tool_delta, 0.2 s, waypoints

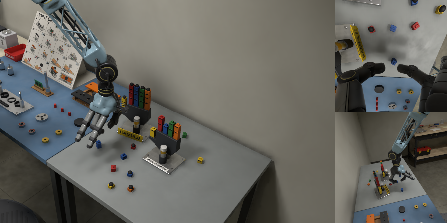R -182 923 1137, -2 100 -4, -55 -4 -83, 28, tips 0 -27 158, 30 124 157, 0 25 160, -30 125 157. Base. Camera 1022, 4 58 81, 100 -7 0

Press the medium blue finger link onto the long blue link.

R482509527500499533500t500499500i500500500m500500500r500500500 B500500500
